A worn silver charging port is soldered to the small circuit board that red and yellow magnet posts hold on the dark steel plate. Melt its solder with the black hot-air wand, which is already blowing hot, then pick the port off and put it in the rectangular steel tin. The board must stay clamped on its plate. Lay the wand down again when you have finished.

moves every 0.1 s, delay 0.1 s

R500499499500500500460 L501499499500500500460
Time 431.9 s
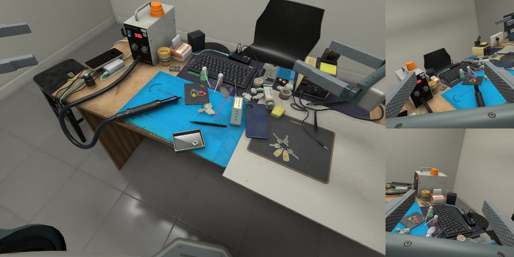C553 R575573358444507582582496556128e641620241 L399570366587507548547510412128e355612265

R498499500499501500460 L502499499500500500460
R494499502497503500460 L504500499499500501460
R486500507493506499484 L508502499498500503482
R478500512488510498500 L513504499497500504500
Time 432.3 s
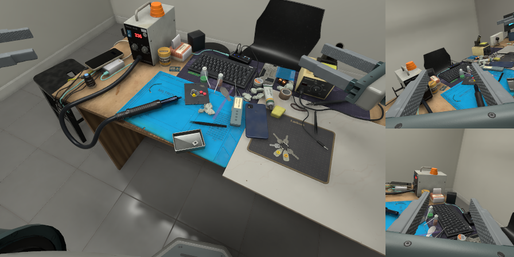C553 R574573359445509583583497555072e641620243 L400570366587508548547509412074e355612265

R471500515485514498500 L520508500496501506500
R468501517483517498500 L525512500495501508500
R465502518482518498500 L530517500494501510500
R464504518482517498500 L534522500493501511500
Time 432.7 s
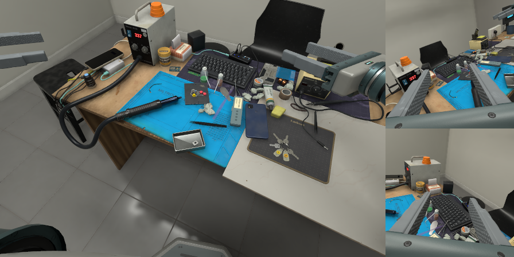C553 R564574364458524588590503543072e633621260 L406573366587516547546509412074e354610265

R462507518482517498500 L536526500492501511500
R460511518482517498500e447476576 L537530500492501511500
R457515518482517497500e454464571 L535532500492501511500
R456518518482517497500e463453564 L534534500493501511500
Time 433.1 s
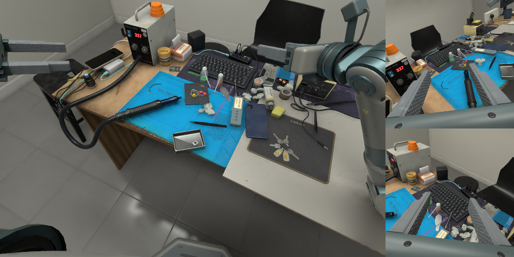C553 R552577370475542587597508524072e618616286 L418582367585530544544506410074e351605265

R454523519482517497500e468445559 L532534500493501511500
R452527520482517497500e466443554 L531536499493501510500
R450533520482516498500e462446548 L529537499493501509500
R448537520483516498500e458449543 L528538499494501509500
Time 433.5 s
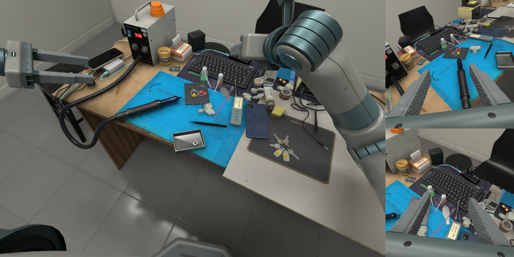C553 R536585377493560580600508503072e606600306 L428594367581544540542504409074e349601267

R448542520484515498500e456453537 L526539499494501509500
R449545520485513498500e454456532 L525539499495501508500
R450547519486512499500e453460527 L523537499495501508500
R451549519488510499500e452462523 L521535499495500507500
